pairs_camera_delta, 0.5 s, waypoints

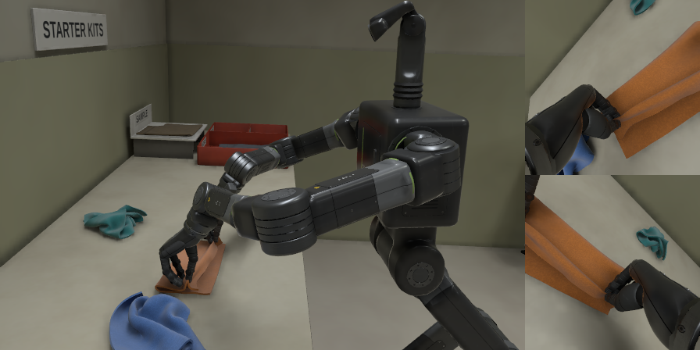R -143 179 1351, 10 95 28, -99 8 9, 0, tips 15 38 125, 21 50 126, 4 51 125, -13 47 122, -28 49 109. L -189 244 1139, 10 96 27, 98 -5 -20, 0, tips 15 -35 124, 21 -50 126, 4 -51 126, -12 -47 122, -27 -49 109. Base. Camera 602, 4 -96 -29

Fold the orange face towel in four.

R: position x=-8 y=+2 z=+3 rotation rx=+0.3 ry=-0.9 rz=+2.8 thumb thumb_x=+5 thumb_y=+34 thumb_z=-18 index index_x=-1 index_y=-19 index_z=-9 middle middle_x=+0 middle_y=-10 middle_z=-5 ring ring_x=+0 ring_y=+0 ring_z=+0 little little_x=+0 little_y=+1 little_z=+0 | L: position x=-2 y=+3 z=-1 rotation rx=+0.6 ry=-2.2 rz=+2.4 grip=-1 thumb thumb_x=+5 thumb_y=-35 thumb_z=-17 index index_x=-2 index_y=+20 index_z=-9 middle middle_x=+1 middle_y=+12 middle_z=-6 ring ring_x=+0 ring_y=+0 ring_z=+0 little little_x=+0 little_y=+0 little_z=+0 | base forward=+0 left=+0 turn_left=+0.0
